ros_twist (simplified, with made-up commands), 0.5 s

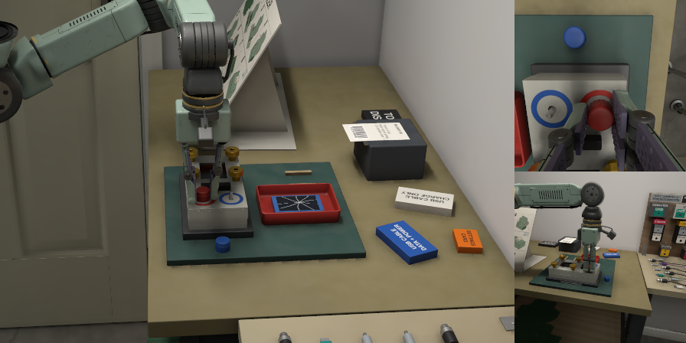R 463 -404 88, 0 0 -100, -92 40 1, 22. Camera -84 -1502 767, 45 76 -47, 87 -50 2

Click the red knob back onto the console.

twist: {linear: {x: 0.000, y: 0.000, z: 0.000}, angular: {x: 0.00, y: 0.01, z: 0.00}}
gripper: {position: 0.033}
